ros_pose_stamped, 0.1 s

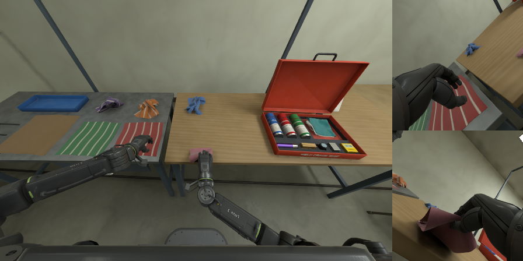R 471 -25 66, 82 1 -57, 57 1 82, 0, tips 13 29 105, 19 42 106, 2 41 107, -10 39 103, -24 40 92. L 496 232 102, 33 -6 -94, -92 17 -34, 24, tips 12 -21 104, 18 -58 105, 3 -57 105, -10 -58 102, -23 -60 91. Base. Head 0 49. Camera 130 1 637, 66 0 -75, 0 -100 0
right_pose: {position: {x: 0.4707, y: -0.0247, z: 0.0662}, orientation: {x: 0.623, y: 0.628, z: 0.330, w: 0.328}}
right_gripper: {position: 0.0000}
right_thumb: {thumb_x: 0.0127, thumb_y: 0.0294, thumb_z: 0.1054}
right_index: {index_x: 0.0186, index_y: 0.0424, index_z: 0.1056}
right_middle: {middle_x: 0.0019, middle_y: 0.0410, middle_z: 0.1065}
right_ring: {ring_x: -0.0103, ring_y: 0.0388, ring_z: 0.1028}
right_little: {little_x: -0.0236, little_y: 0.0401, little_z: 0.0921}
left_pose: {position: {x: 0.4955, y: 0.2315, z: 0.1016}, orientation: {x: -0.629, y: 0.758, z: -0.132, w: 0.110}}
left_gripper: {position: 0.0243}
left_thumb: {thumb_x: 0.0123, thumb_y: -0.0207, thumb_z: 0.1040}
left_index: {index_x: 0.0178, index_y: -0.0578, index_z: 0.1054}
left_middle: {middle_x: 0.0034, middle_y: -0.0574, middle_z: 0.1051}
left_ring: {ring_x: -0.0103, ring_y: -0.0578, ring_z: 0.1019}
left_little: {little_x: -0.0234, little_y: -0.0602, little_z: 0.0913}
base: {forward: 0.0000, left: 0.0000, turn_left: 0.000}
head: {pan: 0.002, tilt: 0.851}

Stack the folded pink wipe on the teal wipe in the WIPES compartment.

right_pose: {position: {x: 0.4820, y: -0.0368, z: 0.0927}, orientation: {x: 0.636, y: 0.641, z: 0.305, w: 0.304}}
right_gripper: {position: 0.0005}
right_thumb: {thumb_x: 0.0136, thumb_y: 0.0460, thumb_z: 0.0998}
right_index: {index_x: 0.0172, index_y: 0.0343, index_z: 0.1027}
right_middle: {middle_x: 0.0035, middle_y: 0.0350, middle_z: 0.1036}
right_ring: {ring_x: -0.0102, ring_y: 0.0389, ring_z: 0.1024}
left_pose: {position: {x: 0.4954, y: 0.2315, z: 0.1016}, orientation: {x: -0.630, y: 0.758, z: -0.132, w: 0.110}}
left_gripper: {position: 0.0240}
left_thumb: {thumb_x: 0.0121, thumb_y: -0.0205, thumb_z: 0.1040}
left_index: {index_x: 0.0178, index_y: -0.0573, index_z: 0.1046}
left_middle: {middle_x: 0.0037, middle_y: -0.0578, middle_z: 0.1051}
left_ring: {ring_x: -0.0103, ring_y: -0.0583, ring_z: 0.1019}
left_little: {little_x: -0.0233, little_y: -0.0600, little_z: 0.0913}
base: {forward: 0.0001, left: -0.0002, turn_left: 0.000}
head: {pan: 0.004, tilt: 0.850}
